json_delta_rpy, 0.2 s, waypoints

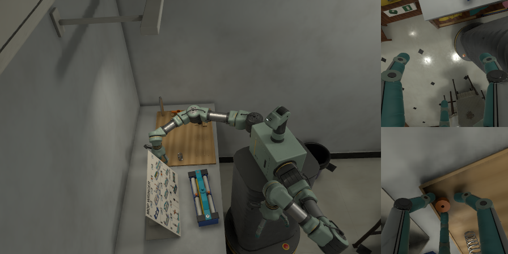R 605 -393 23, 0 0 -100, -94 -35 0, 44, tips 0 -30 147, 26 15 146, -26 15 146. L 254 360 329, 0 0 -100, 0 -100 0, 142, tips 0 82 147, 71 -41 147, -71 -41 147. Base. Camera 718 919 1624, -18 -68 -71, -95 30 -6

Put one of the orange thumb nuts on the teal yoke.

{"right": {"position": {"x": 0.1, "y": 0.0, "z": -0.6}, "rotation": {"roll": 0.0, "pitch": -0.1, "yaw": 0.0}, "grip": 0.28, "thumb": {"thumb_x": 0.0, "thumb_y": 4.4, "thumb_z": 0.1}, "index": {"index_x": -3.4, "index_y": -2.1, "index_z": 0.0}, "middle": {"middle_x": 3.4, "middle_y": -2.0, "middle_z": 0.0}}, "left": {"position": {"x": -0.1, "y": -0.1, "z": 0.0}}, "base": {"forward": 0.1, "left": 0.1, "turn_left": 0.0}}
